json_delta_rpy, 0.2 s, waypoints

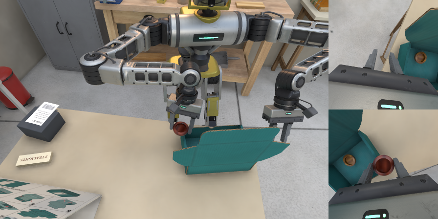R 399 -131 124, 24 -10 -97, -36 -93 1, 56. L 460 201 111, 47 -1 -88, -1 -100 1, 34. Base. Camera 785 -211 681, -65 4 -76, 6 100 -1

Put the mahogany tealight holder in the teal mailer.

{"right": {"position": {"x": 7.6, "y": 64.0, "z": 0.0}, "rotation": {"roll": 0.5, "pitch": -0.1, "yaw": 8.5}, "grip": 0.42}, "left": {"position": {"x": -0.2, "y": -0.6, "z": 0.3}, "rotation": {"roll": -0.2, "pitch": 0.2, "yaw": 0.8}}, "base": {"forward": -0.5, "left": 0.0, "turn_left": 0.0}}
